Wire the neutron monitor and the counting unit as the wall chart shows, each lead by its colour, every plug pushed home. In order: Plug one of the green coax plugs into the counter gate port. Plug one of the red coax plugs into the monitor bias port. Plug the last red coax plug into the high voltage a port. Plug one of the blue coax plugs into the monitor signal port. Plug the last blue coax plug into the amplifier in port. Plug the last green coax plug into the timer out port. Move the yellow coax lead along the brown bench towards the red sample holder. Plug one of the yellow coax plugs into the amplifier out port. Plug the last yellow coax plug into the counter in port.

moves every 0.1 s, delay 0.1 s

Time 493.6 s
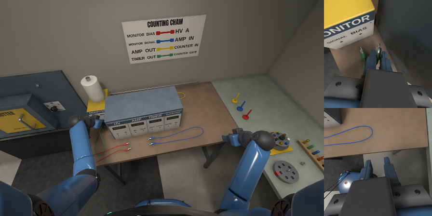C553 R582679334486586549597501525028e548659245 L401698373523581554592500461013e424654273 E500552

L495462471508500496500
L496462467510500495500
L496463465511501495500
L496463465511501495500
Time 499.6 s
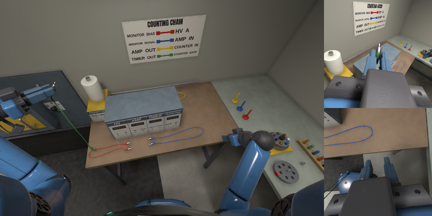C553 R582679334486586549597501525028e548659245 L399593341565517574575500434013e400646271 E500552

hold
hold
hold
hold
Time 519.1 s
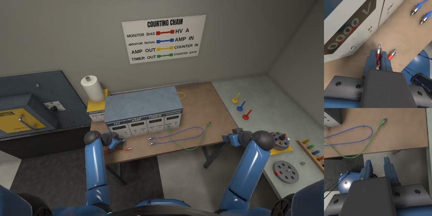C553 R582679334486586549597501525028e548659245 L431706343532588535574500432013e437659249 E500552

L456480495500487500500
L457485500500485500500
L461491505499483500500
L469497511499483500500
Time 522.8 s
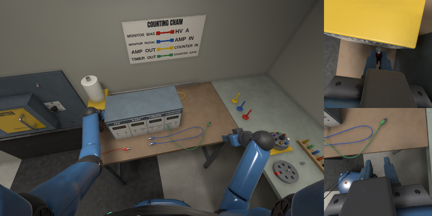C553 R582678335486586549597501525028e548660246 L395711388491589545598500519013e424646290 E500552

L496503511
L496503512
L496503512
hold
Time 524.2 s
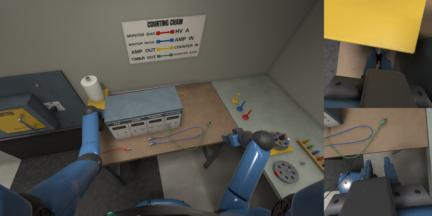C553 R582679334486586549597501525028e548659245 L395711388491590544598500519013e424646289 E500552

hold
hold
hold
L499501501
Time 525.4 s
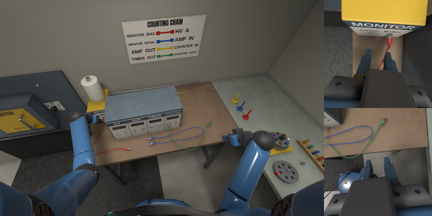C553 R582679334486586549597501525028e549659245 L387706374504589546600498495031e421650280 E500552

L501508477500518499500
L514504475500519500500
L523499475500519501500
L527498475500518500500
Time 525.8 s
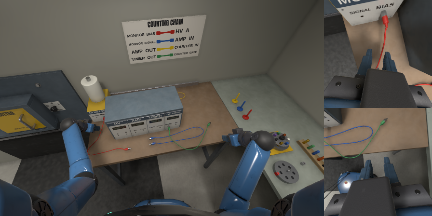C553 R582679334486586549597501525028e548659245 L394706363516589543594499467028e423654272 E500552

L526498475500518500500
L524498474500519500500
L523499475500519500500
L523500476500519500500
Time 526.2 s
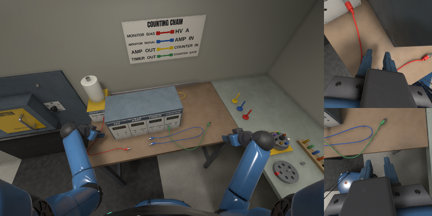C553 R582679334486586549597501525028e548659245 L403705352526589538583499445028e428657263 E500552

L524500476500519499500
L524500478500518499500
L524500482500518500500
L525500485500519500500
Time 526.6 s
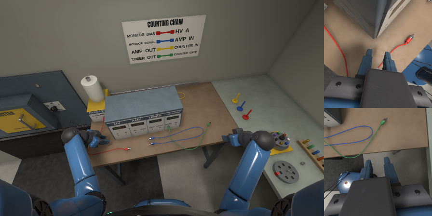C553 R582679334486586549597501525028e548659245 L416704341537588529561500421028e432658257 E500552

L525500488500519500500
L525500491500519500500
L525500494500518500500
L524501495499517500500
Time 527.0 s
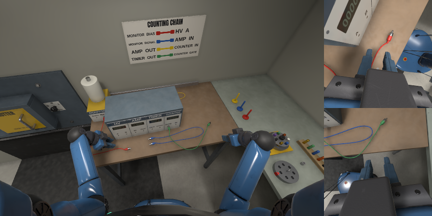C553 R582679334486586549597501525028e548659245 L426703337542589519540501408028e434659256 E500552

L520505496499515499500
L516510498500512499500
L509517499500507500500
L503520500500503500500
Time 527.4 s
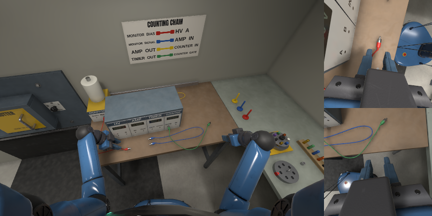C553 R582679334486586549597501525028e548659245 L434707335545589511523500403028e435659256 E500552

L500514501
hold
hold
L499502501
L500504501
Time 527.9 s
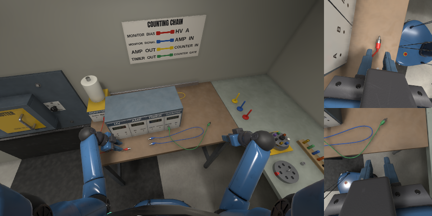C553 R582679334486586549597501525028e548659245 L434710335545589511522500402028e435659256 E500552

L504511502
L509520504
L511524504500501499500
L510522504
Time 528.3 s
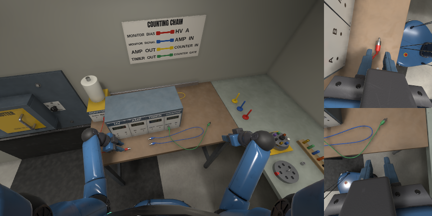C553 R582679334486586549597501525028e548659245 L437715336545588510522500402028e435659257 E500552

L508518504
L505513503
L502507502
L500503501
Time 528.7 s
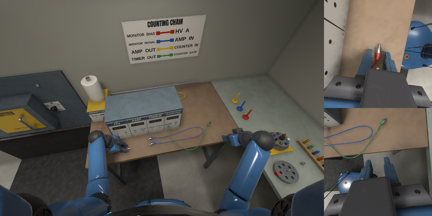C553 R582679334486586549597501525028e548659245 L441721337546588510521500402028e435658257 E500552

hold
L499502501500500500472
hold
hold
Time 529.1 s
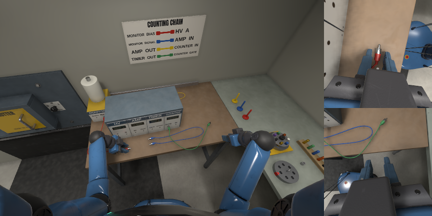C553 R582679334486586549597501525028e548659245 L441722337546588510521500402023e435659257 E500552

hold
hold
hold
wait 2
L499492501
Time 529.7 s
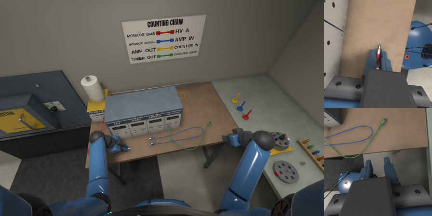C553 R582679334486586549597501525028e548659245 L441722337546588510521500402013e435659257 E500552

L499483501
L498479501499497500500
L498480501499494500500
L497487501500490499500
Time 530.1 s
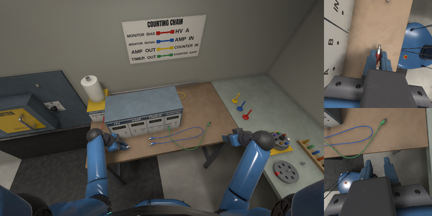C553 R582679334486586549597501525028e548659245 L440712337545589512526500403013e436659255 E500552

L496494502500486499500
L496499502500484500500
L496501502500482500500
L495501502500481500500
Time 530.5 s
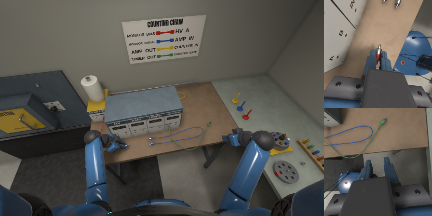C553 R582679334486586549597501525028e548659245 L439710337541588523548500412013e438659249 E500552

L495501502500481500500
L496501502500482500500
L496501502500482500500
L495501501500481500500
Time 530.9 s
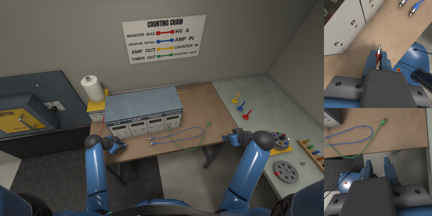C553 R582679334486586549597501525028e548659245 L437710338532588534574500432013e440659243 E500552

L495500502500481500500
L495501502500481500500
L495501502500481500500
L495501501500482499500
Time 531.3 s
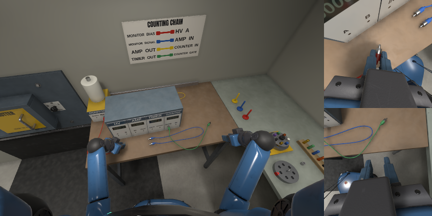C553 R582679334486586549597501525028e548659245 L436709338521588542590500457013e441659238 E500552

L495500501501482500500
L495501501500481500500
L494500501500481500500
L494500500500482500500
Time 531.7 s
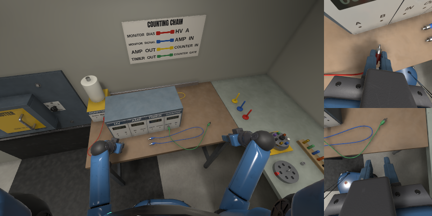C553 R582679334486586549597501525028e548659245 L434709338509588546598500480013e442659234 E500552

L494500499500482500500
L494500498500482500500
L494500498500483500500
L493500501500485500500
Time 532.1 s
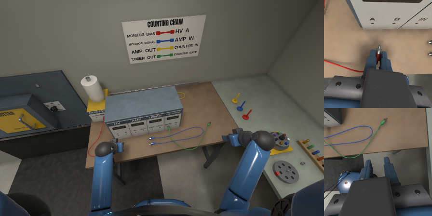C553 R582679334486586549597501525028e548659245 L432708337496588547600500508013e441658231 E500552

L493500507500488499500
L493501514499492499500
L494502519
L496502514500499500500
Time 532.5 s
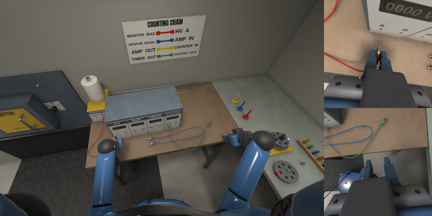C553 R582679334486586549597501525028e548659245 L429707342491588546598499520013e440659236 E500552

hold
hold
hold
hold
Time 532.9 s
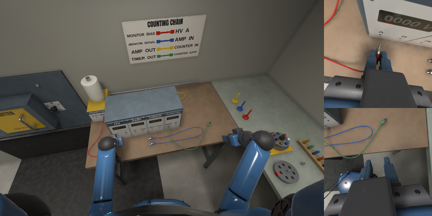C553 R582679334486586549597501525028e548659245 L429707343491588546598499521013e440659237 E500552

L497506506
L496510510499500500500
L495510511
L496509509
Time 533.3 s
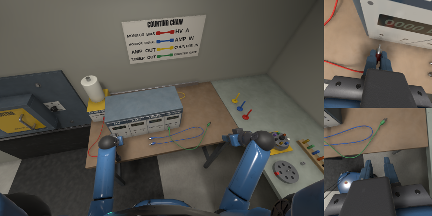C553 R582679334486586549597501525028e548659245 L428710346491588546598500521013e440659240 E500552

L497506508500500501500
L497502508
L497501506
L498502505
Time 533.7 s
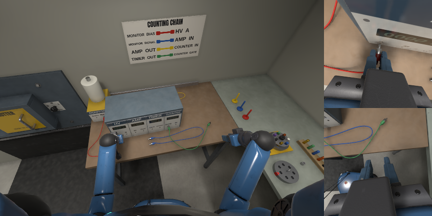C553 R582679334486586549597501525028e548659245 L427711349490588546598501521013e440660243 E500552

L498502506
L498502507
L497502508
L497502509
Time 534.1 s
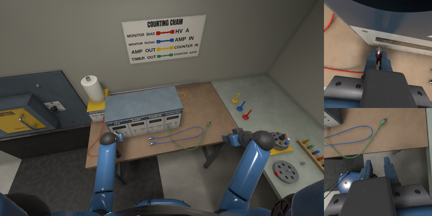C553 R582678335486586549597501525028e548660245 L427711350490588545598501521013e439660246 E500552

L497502509
L496502510
L496502512
L496502511
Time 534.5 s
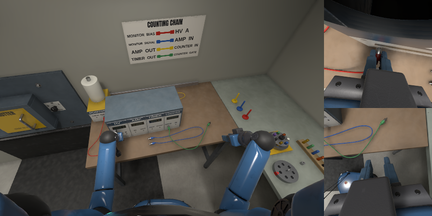C553 R582678335486586549597501525028e548660246 L427711352490589545598500521013e439659248 E500552

hold
hold
L498502505501500500500
L499502501500500500500
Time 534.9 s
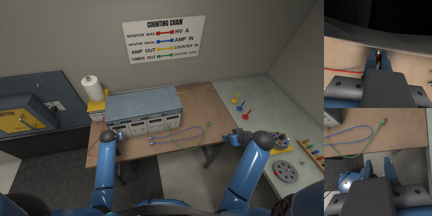C553 R582678335486586549597501525028e548660246 L427711352490589544598500521013e439659248 E500552

L499502500
L499502500500500500514
hold
hold
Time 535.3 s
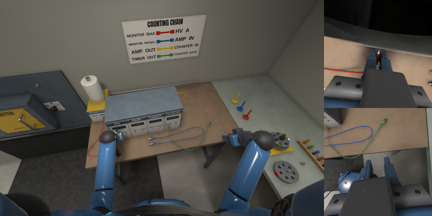C553 R582679334486586549597501525028e548659245 L427711351490589544598501521026e439659247 E500552

hold
L499500500
L500491496
L502482491
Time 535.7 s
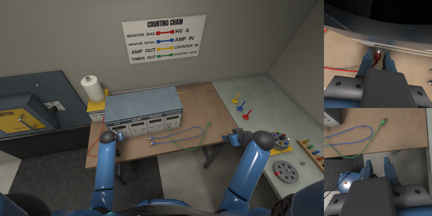C553 R582679334486586549597501525028e548659245 L428708349490589544598501521027e439659245 E500552

L505481490500497500500
L509485492500492500504
L513493497500489500500
L516500501500486500500
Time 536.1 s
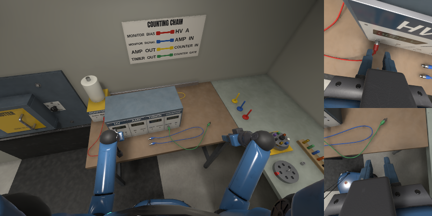C553 R582678335486586549597501525028e548659245 L432702346484589543594501533027e440659243 E500552

L518504503499483500500
L520505503499482500497
L523504503500482499500
L524504502501481499500
